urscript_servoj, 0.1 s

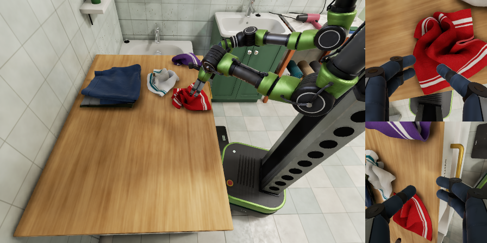R joints 23 -20 96 77 -42 88, 460 -252 934, 49 16 -86, -79 -33 -51, 31, tips 0 -25 145, 12 24 147, -12 24 147. L joints -23 -1 92 28 -66 99, 494 27 948, 31 10 -95, -2 -99 -11, 33, tips 0 25 145, 12 -24 146, -12 -24 146. Torso joints 833. Base. Camera 380 705 1564, 15 -60 -78, -96 -28 3
servoj([0.4001, -0.3435, 1.6706, 1.3419, -0.7353, 1.5352]) # right
rq_move(191) # right
set_thumb([0.000, -0.025, 0.145]) # right
set_index([0.012, 0.024, 0.147]) # right
set_middle([-0.012, 0.024, 0.147]) # right
servoj([-0.4001, -0.0158, 1.6043, 0.4914, -1.1432, 1.7216]) # left
rq_move(189) # left
set_thumb([0.000, 0.025, 0.145]) # left
set_index([0.012, -0.024, 0.146]) # left
set_middle([-0.012, -0.024, 0.146]) # left
set_torso([0.833])
set_base([0.000, 0.000, 0.0000])

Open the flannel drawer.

servoj([0.4668, -0.3836, 1.6069, 1.4327, -0.7565, 1.3937]) # right
servoj([-0.3852, -0.0518, 1.6242, 0.5208, -1.1071, 1.8585]) # left
rq_move(190) # left
set_thumb([0.000, 0.026, 0.145]) # left
set_base([0.000, 0.000, 0.0001])
